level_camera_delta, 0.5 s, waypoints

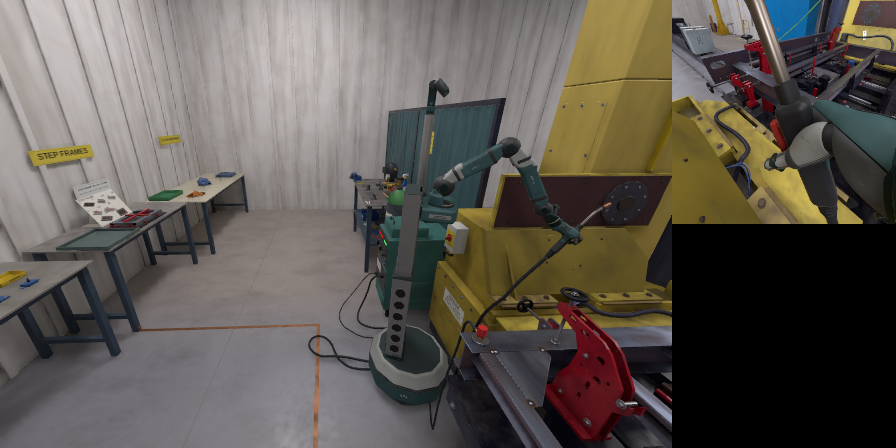R 1201 584 1217, 50 80 34, 44 10 -89, 15, tips 16 25 128, 29 69 124, 5 40 104. Base. Camera 1804, 0 37 93, 100 0 0

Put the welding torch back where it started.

R504495498499500499485t499517497i500499500m501491485 B500500500
